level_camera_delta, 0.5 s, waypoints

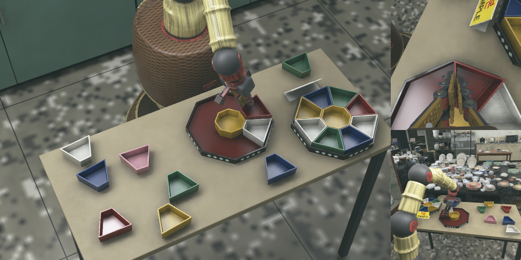R 158 1588 1352, 28 93 25, 76 -6 -65, 3. Camera 2439, -1 79 62, 100 1 0

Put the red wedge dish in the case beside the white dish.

R500512500500500500516
